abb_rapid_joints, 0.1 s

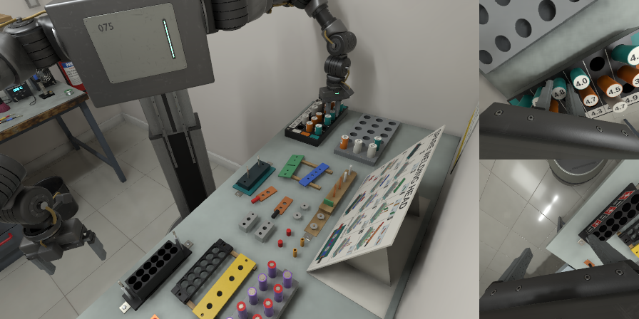R joints 82 39 -101 107 -76 -11 158, 472 -266 142, 0 0 -100, 0 100 0, 110. L joints 92 126 -137 101 -45 -9 -124, 17 650 59, 0 0 -100, -11 -99 0, 25. Torso joints 853. Base. Camera 927 92 713, -76 12 -64, 25 96 -12
T_ROB_R: MoveAbsJ [81.9,38.6,-101.4,106.8,-76.1,-10.7,157.6], vmax, fine, tool0;
T_ROB_R: g_MoveTo 110.0;
T_ROB_L: MoveAbsJ [91.6,125.8,-136.6,101.4,-45.2,-9.0,-123.9], vmax, fine, tool0;
T_ROB_L: g_MoveTo 25.0;
Set_torso [852.6];
Set_base [0.0,0.0,0.0];

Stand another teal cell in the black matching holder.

T_ROB_L: MoveAbsJ [91.7,125.8,-136.8,101.3,-45.1,-9.1,-124.0], vmax, fine, tool0;
T_ROB_L: g_MoveTo 38.0;
